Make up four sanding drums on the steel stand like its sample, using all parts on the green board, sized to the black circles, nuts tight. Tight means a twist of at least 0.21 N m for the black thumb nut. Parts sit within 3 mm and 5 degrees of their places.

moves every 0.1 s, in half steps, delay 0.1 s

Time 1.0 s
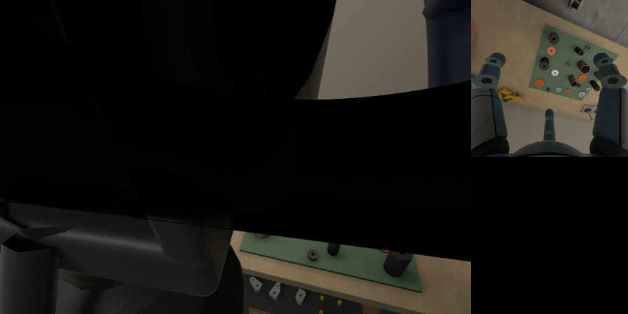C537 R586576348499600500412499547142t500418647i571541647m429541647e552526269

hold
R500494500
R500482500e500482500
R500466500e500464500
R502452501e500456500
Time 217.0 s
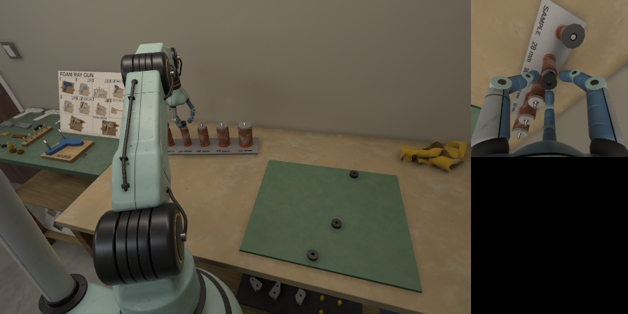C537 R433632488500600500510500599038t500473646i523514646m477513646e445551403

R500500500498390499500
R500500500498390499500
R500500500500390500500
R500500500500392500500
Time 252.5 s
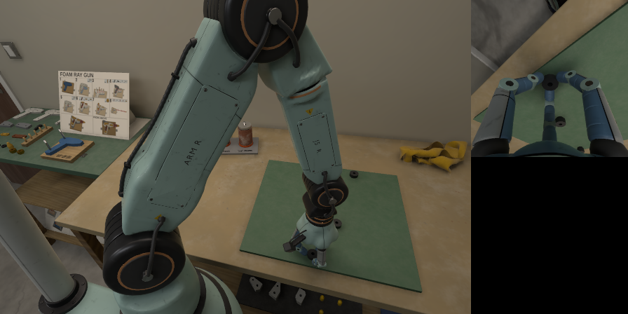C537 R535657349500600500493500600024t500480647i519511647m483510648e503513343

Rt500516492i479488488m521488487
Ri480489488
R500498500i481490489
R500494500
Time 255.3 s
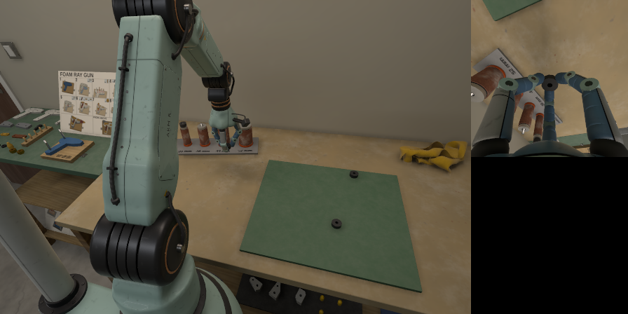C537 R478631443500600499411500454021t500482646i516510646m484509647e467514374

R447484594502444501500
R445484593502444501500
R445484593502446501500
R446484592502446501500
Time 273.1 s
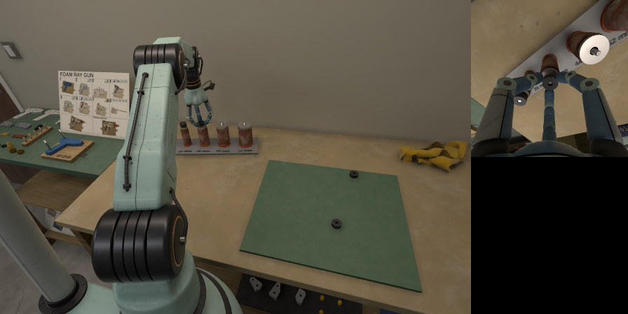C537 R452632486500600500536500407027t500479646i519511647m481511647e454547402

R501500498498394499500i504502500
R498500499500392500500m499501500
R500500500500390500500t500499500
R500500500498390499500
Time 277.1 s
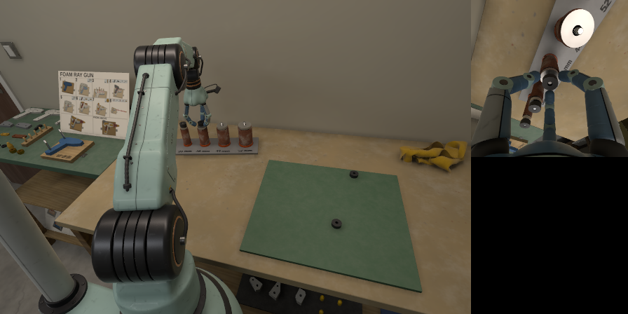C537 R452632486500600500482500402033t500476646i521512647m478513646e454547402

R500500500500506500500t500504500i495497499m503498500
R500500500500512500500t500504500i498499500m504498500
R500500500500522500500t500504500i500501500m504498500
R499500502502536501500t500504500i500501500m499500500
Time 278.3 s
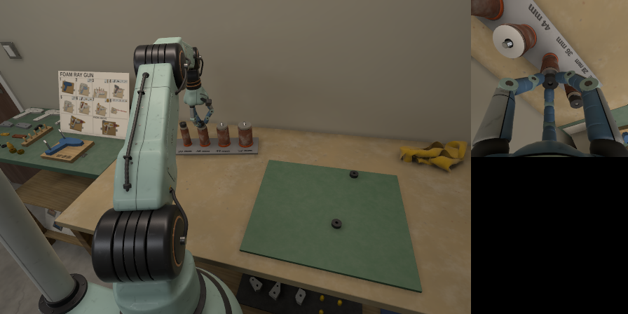C537 R452633486500600500400500495020t500482646i517509646m484508645e454547402

R498498499502606501500
R497498501502606501500
R499498502502606501500
R499498502502606501500
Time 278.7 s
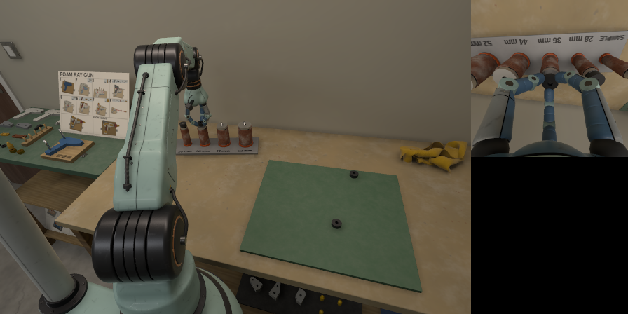C537 R453633486500600500428500570021t500482646i517509646m484508645e454547402

R499498502502608501500
R499498502502606501500
R498498503502606501500
R498498503502606501500
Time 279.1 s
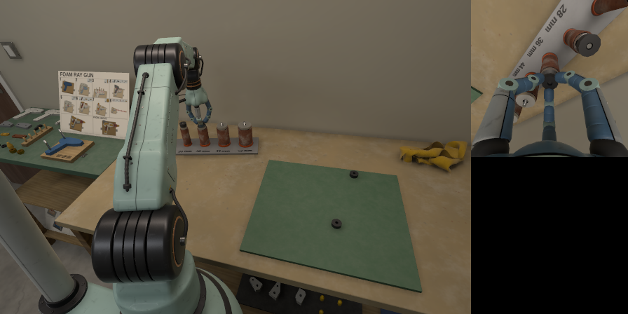C537 R452633485500600500501500600020t500482646i517509646m484508645e454547402

R498498503502608501500t500515492i480489488m518494490
R498498503502606501500
R500498504502606501500
R500498504502606501500
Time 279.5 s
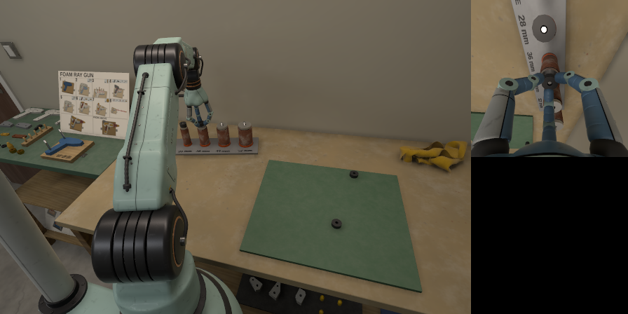C537 R452633485500600500573500568021t500482646i516509646m484508646e454547402

R501498503500606500500
R501498503500606500500
R501498503502606501500
R502496504503606499500
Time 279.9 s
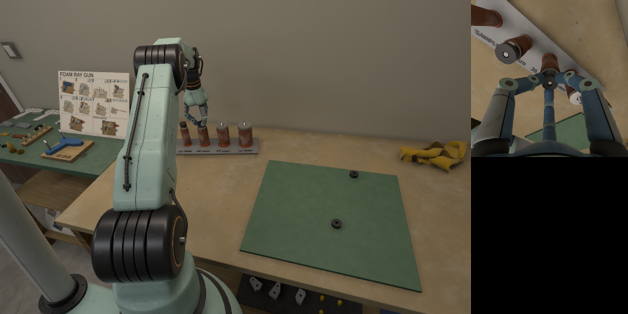C537 R452633485500600499600500494021t500482646i516509646m484508646e454547402

R502496504501608498500i481487488m519494490
R501498503502608501500
R502496501502606501500
R503496502500598500500
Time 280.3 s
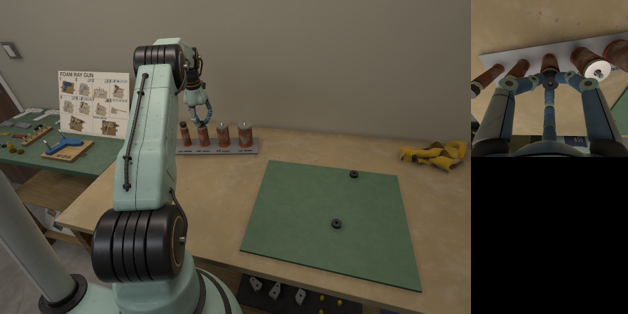C537 R452633486500600500564500423021t500483645i517509646m485509646e454547402

R503496502500560500500
R502496501501522498500
hold
hold
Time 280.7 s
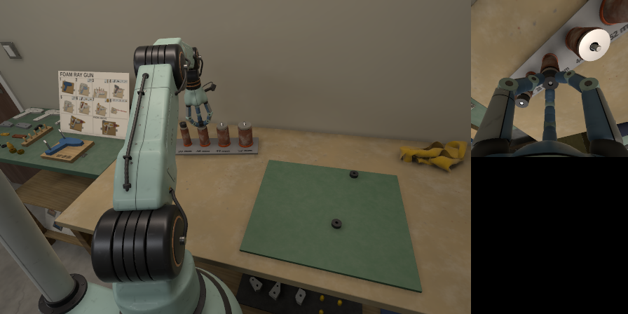C537 R452633486500600500522500402021t500483645i518509646m485510645e454547402

R504498500502496501500t500511495i484491491m513494493
R504498500502494501500t500504499i494497498m505498498
R503498499500490500500t500499500i501500500m499501500
R502498501500478500500t500497500i503501500m498502500
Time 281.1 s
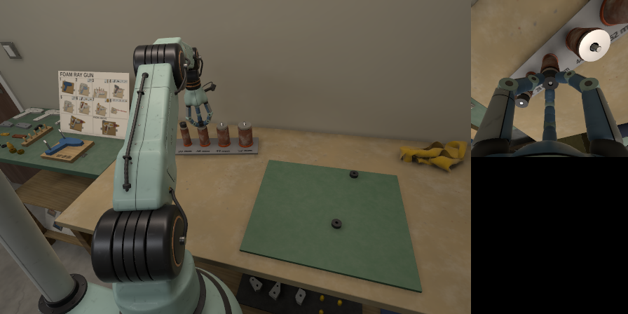C537 R452633486500600500524500403021t500482646i518509647m484510646e454547402

R502500501500442500500t500495500i505502500m496503500
R503500499498408499500t500493500i506503499m495504500
R501500498498394499500i504503500m495504500
R500500500500392500500i502502500m496502500
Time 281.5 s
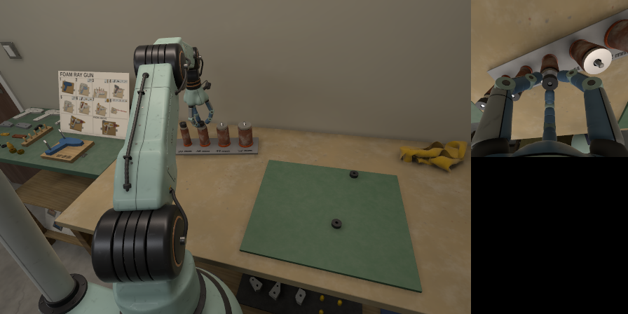C537 R452632486500600500561500421031t500477646i522511647m480512646e454547402

R500500500500390500500t500498500i500501500m498500500
R500500500500390500500
R500500500498392499500m500499501
R500500500498392499500
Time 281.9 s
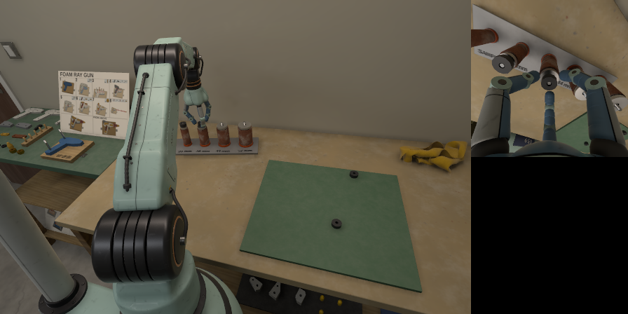C537 R452633486500600500600500491038t500473646i524513646m476514646e454547402

R500500500500392500500
R500500500500390500500
R500500500500392500500
R500500500498390499500
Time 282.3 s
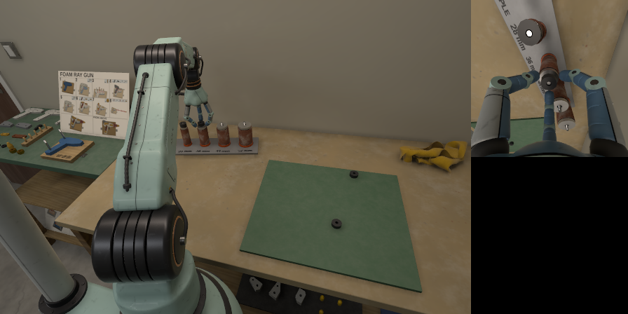C537 R452632486500600500574500567038t500473646i523513646m476513647e454547402

R500500500498392499500
R500500500500392500500
R500500500500390500500
R500500500498390499500
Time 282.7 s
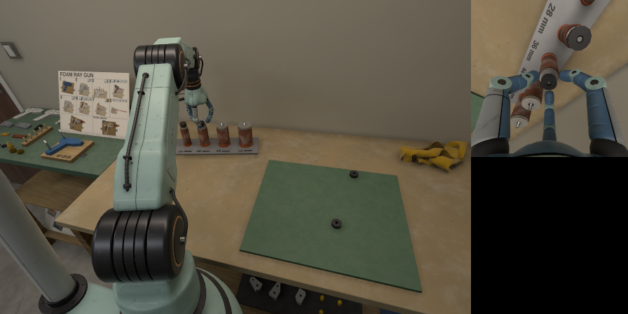C537 R452633486500600500500500600038t500473646i523513646m476513647e454547402

R500500500498392499500
R500500500500392500500
R500500500500390500500
R500500500500390500500
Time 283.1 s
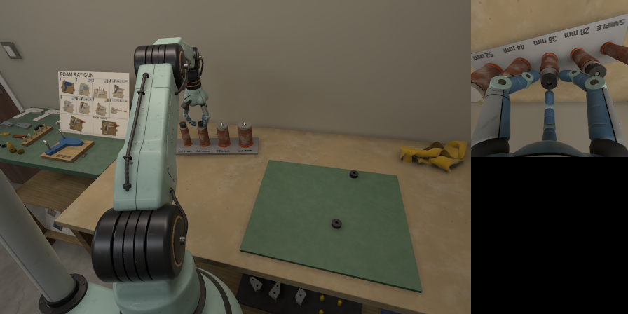C537 R452633486500600500427500568038t500473646i523513646m476513647e454547402

R500500500498390499500
R500500500499392497500
R499500502500392500500
R500500500500392500500
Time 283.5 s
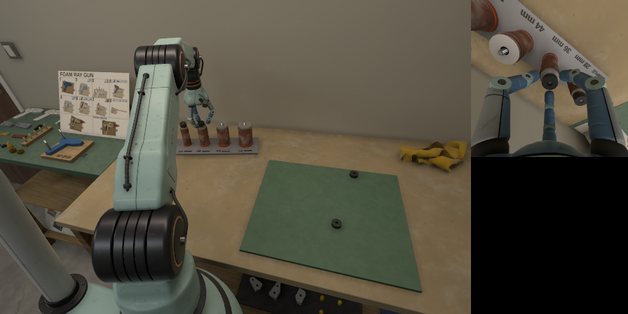C537 R452633486500600500400500491038t500473646i523513646m476513647e454547402

R500500500500390500500
R500500500500390500500
R500500500500390500500
R500500500501398498500
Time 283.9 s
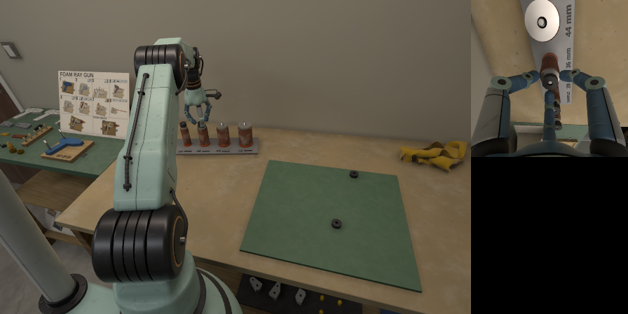C537 R452633486500600500439500421038t500473646i523513646m476513647e454547402

R500500500501438498500
hold
hold
hold
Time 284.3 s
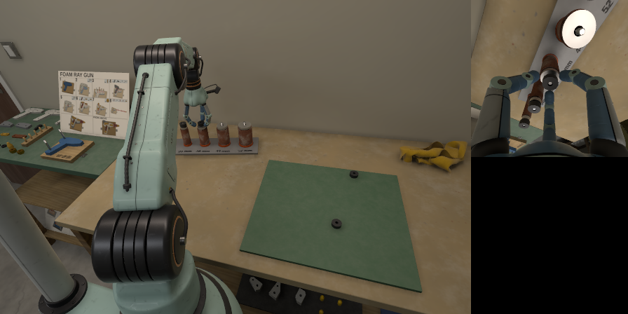C537 R452633486500600500484500401038t500473646i523513646m476513647e454547402

Rt500504500i496498500m505497499
R500500500500502500500
R500500500500504500500m505497500
R500500500500504500500t500504500i496498500m504498500
R500500500500508500500i496498500m504498500
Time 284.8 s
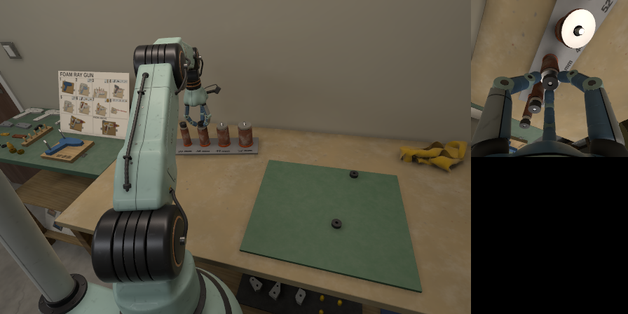C537 R452633486500600500482500402030t500477646i520511646m481511646e454547402

R500500500500512500500t500504501i496498500m505498500
R500500500500522500500t500504501i500501500m500500499
R500500500500536500500t500504500m500500499
R502500501500566500500t500501499i497499499m503498499
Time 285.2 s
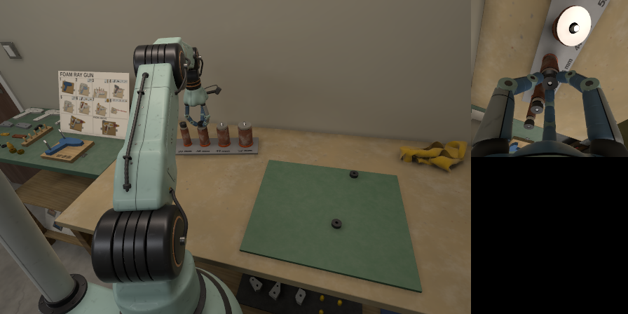C537 R452633486500600500472500404025t500481647i519510647m482511647e454547402

R500500500499592502500t500506497i489494496m511493496
R500500500499604502500t500513494i482489491m518489491
R500500500500606500500t500517492i478488488m520488488
R500500500500606500500i479489488
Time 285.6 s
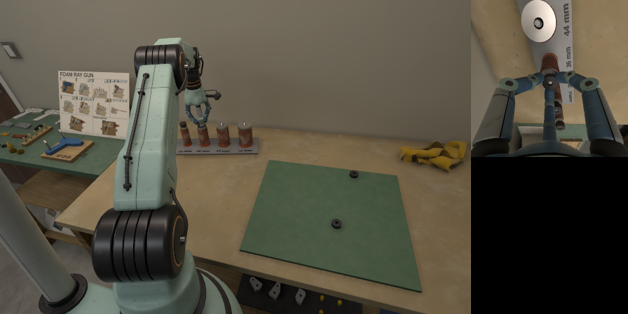C537 R452633486500600500421500439022t500482647i518509647m484509646e454548402

R500500500502608501500t500516492
R500498500502608501500m519490489
R498498499500606500500
R498498499500606500500
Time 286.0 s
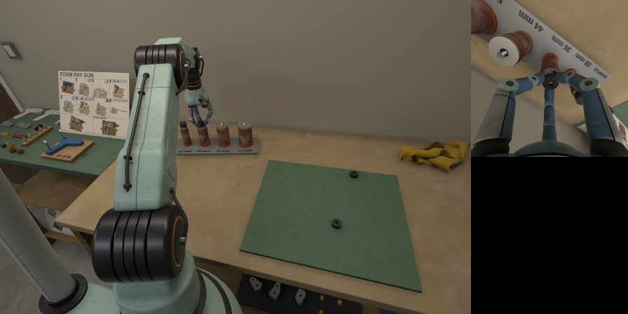C537 R453633486500600500401500516020t500482646i517509647m485508646e454547402

R497498501500608500500
R497498501502606501500
R497498501502608501500
R499498502502606501500
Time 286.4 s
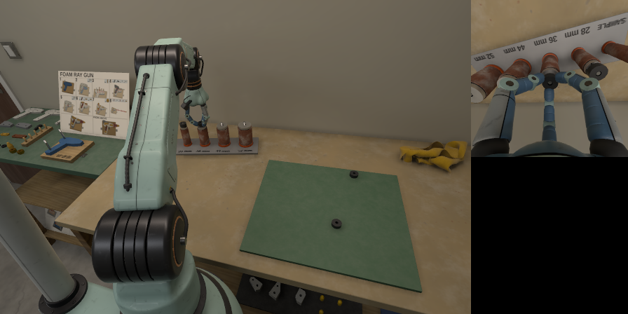C537 R453633486500600500443500582020t500482646i517509646m485508646e454547402

R498498503502606501500
R498498503502606501500
R498498503500608500500
R498498503500606500500
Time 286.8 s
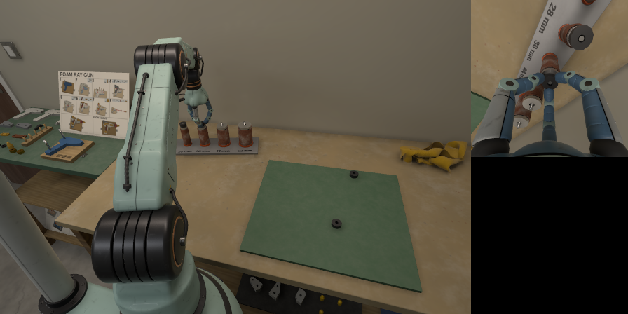C537 R452633485500600500521500598020t500482646i517509646m484508646e454547402

R498498503502606501500
R500498504503606499500t500516492i481488489
R500498504503606499500
R500498504502608501500
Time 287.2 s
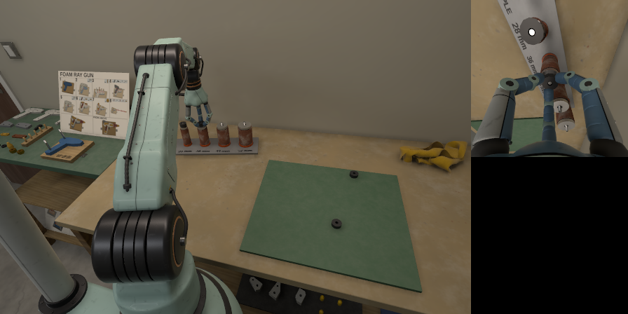C537 R452633485500600499585500553020t500482646i516509646m484507646e454547402

R500498504502608501500
R502498504503606499500
R502498504501606498500
R502498504500608500500
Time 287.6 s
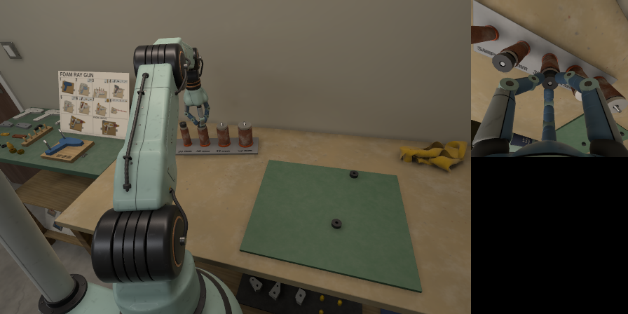C537 R452633485500600500597500474020t500482646i516509646m484508646e454547402

R502498504502608501500
R503498502503606499500
R502498501500598500500i482487489m521491489
R502498501500562500500
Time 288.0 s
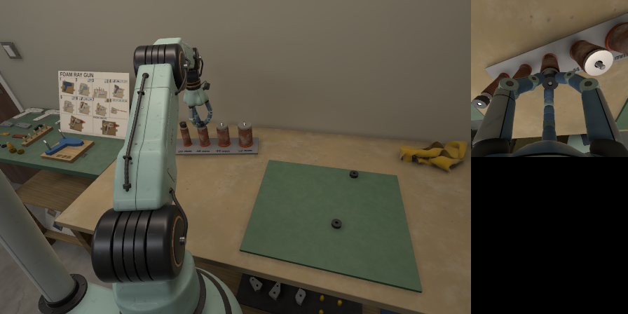C537 R452633486500600500548500412020t500482646i517509646m484508646e454547402

R503498502501520498500
hold
R502498501500500500500
hold
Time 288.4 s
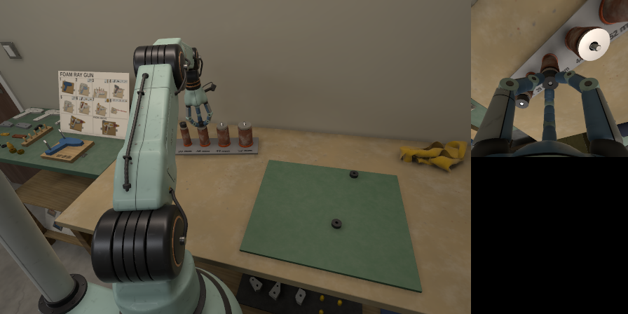C537 R452633486500600500522500402020t500482646i517509647m485509646e454547402

Rt500512494i485490492m515493492
R504498500500496500500t500504499i495497498m505497498
R504500500500494500500t500499500i501501500m499500500
R502500501500488500500t500497500i503501500m498502500
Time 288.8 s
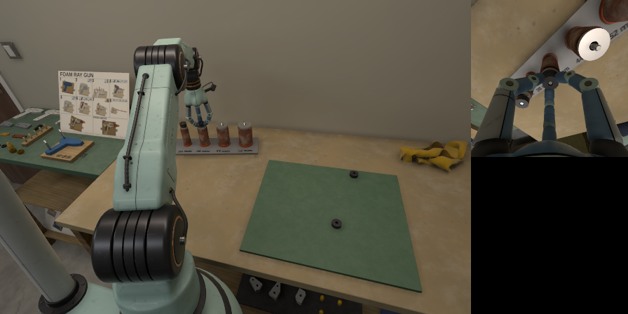C537 R452633486500600499522499402021t500482646i517509647m484509647e454548402

R502500501500478500500t500495500i505502500m497503500
R502500501500444500500t500492499i507504499m493505499
R501500498500410500500t500494500i504503500m493505499
R501500498500396500500
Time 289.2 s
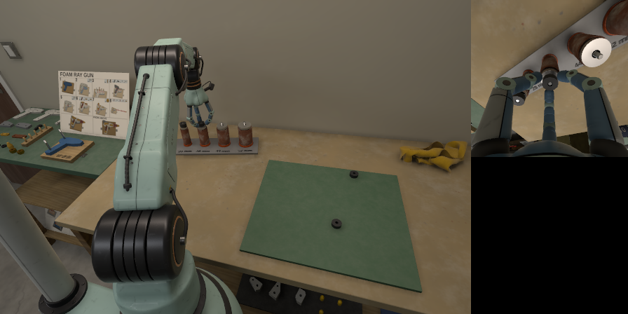C537 R452633486500600500543500410032t500477647i522512647m480511647e454548402

R500500500500394500500m499501500
R499500502500396500500
R500500500500394500500
R500500500500394500500
